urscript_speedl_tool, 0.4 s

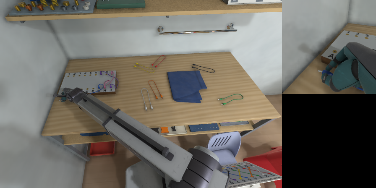R -522 734 504, -62 77 -17, -27 0 96, 0, tips 16 40 122, 16 63 122, 6 34 77, -8 30 70, -17 31 62. Base. Head -5 53. Camera 1606, 0 80 60, 100 0 0

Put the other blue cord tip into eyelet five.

speedl(in_tool([0.014, 0.047, -0.028, -0.53, 0.09, 0.31]), a=5)
rq_move(255)
set_thumb([0.001, 0.002, -0.001])
set_index([0.000, 0.000, 0.000])
set_middle([0.000, 0.000, 0.000])
set_ring([0.000, 0.000, 0.000])
set_little([0.000, 0.000, 0.000])
set_base([0.000, 0.000, 0.000])
set_head([0.00, 0.00])
